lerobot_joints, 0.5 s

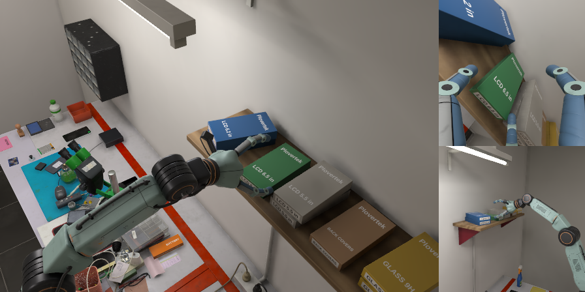R joints 30 13 46 21 52 41, 607 -257 1587, 89 -21 -40, 1 -88 47, 128, tips 0 -72 147, 62 36 147, -62 36 147. Torso joints 310. Camera 4 -614 2267, 59 46 -67, 61 -79 0
{"j1.pos": 30.5, "j2.pos": 13.3, "j3.pos": 46.4, "j4.pos": 21.3, "j5.pos": 52.0, "j6.pos": 40.7, "grip.pos": 90, "thumb_x.pos": 0.0, "thumb_y.pos": -71.9, "thumb_z.pos": 147.0, "index_x.pos": 62.3, "index_y.pos": 36.0, "index_z.pos": 146.7, "middle_x.pos": -62.3, "middle_y.pos": 36.0, "middle_z.pos": 146.7, "t1.pos": 310.5}

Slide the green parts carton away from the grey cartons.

{"j1.pos": 30.5, "j2.pos": 12.3, "j3.pos": 49.3, "j4.pos": 21.8, "j5.pos": 50.2, "j6.pos": 39.9, "grip.pos": 90, "thumb_x.pos": 0.0, "thumb_y.pos": -72.0, "thumb_z.pos": 147.0, "index_x.pos": 61.9, "index_y.pos": 36.0, "index_z.pos": 147.4, "middle_x.pos": -61.9, "middle_y.pos": 35.9, "middle_z.pos": 147.4, "t1.pos": 310.5}
